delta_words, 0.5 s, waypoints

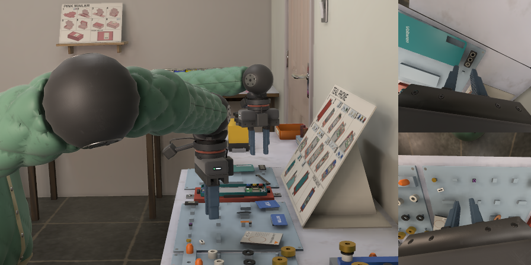R 17 396 1187, 1 100 1, -21 0 98, 22. L 166 379 1682, 1 100 -5, 99 0 16, 28. Camera 1269, 0 19 98, 100 3 0

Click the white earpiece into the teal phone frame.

R left 20 down 9 near 61 ccw 3 L away 1
